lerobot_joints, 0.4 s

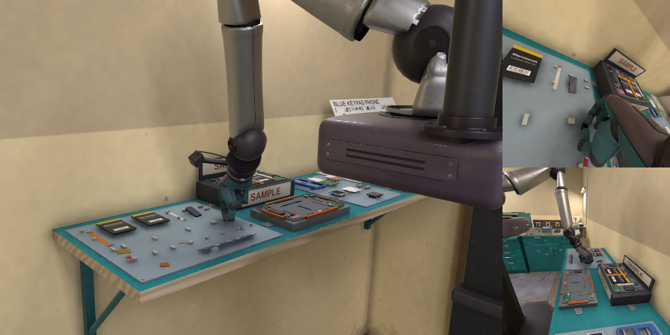R joints -25 65 -18 111 30 -23 20, 513 9 5, 0 0 -100, 87 -49 0, 2, tips 18 34 106, 18 58 108, 6 43 69, -10 40 61, -21 40 55. Torso joints 827. Base. Camera -255 677 355, 70 -68 -21, -69 -72 3
{"j1.pos": -24.8, "j2.pos": 64.7, "j3.pos": -17.8, "j4.pos": 111.3, "j5.pos": 29.5, "j6.pos": -23.0, "j7.pos": 19.6, "grip.pos": 2, "thumb_x.pos": 17.5, "thumb_y.pos": 33.9, "thumb_z.pos": 106.1, "index_x.pos": 18.3, "index_y.pos": 57.7, "index_z.pos": 108.2, "middle_x.pos": 6.1, "middle_y.pos": 43.4, "middle_z.pos": 68.7, "ring_x.pos": -9.6, "ring_y.pos": 40.4, "ring_z.pos": 61.1, "little_x.pos": -20.8, "little_y.pos": 39.7, "little_z.pos": 55.2, "t1.pos": 826.8, "forward.pos": 0.0, "left.pos": 0.0, "turn_left.pos": 0.0}

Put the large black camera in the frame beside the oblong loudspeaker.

{"j1.pos": -25.4, "j2.pos": 62.5, "j3.pos": -18.6, "j4.pos": 112.4, "j5.pos": 29.7, "j6.pos": -21.8, "j7.pos": 19.0, "grip.pos": 0, "thumb_x.pos": 17.7, "thumb_y.pos": 37.4, "thumb_z.pos": 104.2, "index_x.pos": 18.5, "index_y.pos": 54.0, "index_z.pos": 106.5, "middle_x.pos": 6.1, "middle_y.pos": 43.4, "middle_z.pos": 64.9, "ring_x.pos": -9.5, "ring_y.pos": 41.3, "ring_z.pos": 58.5, "little_x.pos": -21.0, "little_y.pos": 40.4, "little_z.pos": 52.6, "t1.pos": 826.8, "forward.pos": -0.1, "left.pos": 0.1, "turn_left.pos": 0.0}
